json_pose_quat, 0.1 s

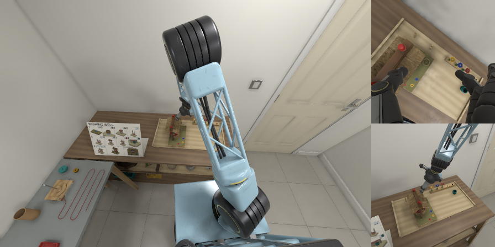R 728 120 257, 41 4 -91, 37 -92 13, 117, tips 0 -74 176, 30 124 157, 0 66 178, -30 123 159. Camera 17 194 998, 64 -7 -76, -10 -99 0
{"arm": {"position": [0.728, 0.120, 0.257], "rotation": [0.024, 0.958, 0.200, 0.207], "gripper": 0.117, "thumb": [0.000, -0.074, 0.176], "index": [0.030, 0.124, 0.157], "middle": [0.000, 0.066, 0.178], "ring": [-0.030, 0.123, 0.159]}}

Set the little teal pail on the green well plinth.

{"arm": {"position": [0.727, 0.109, 0.251], "rotation": [0.030, 0.959, 0.174, 0.221], "gripper": 0.102, "thumb": [0.000, -0.067, 0.176], "middle": [0.000, 0.055, 0.178], "ring": [-0.030, 0.125, 0.157]}}
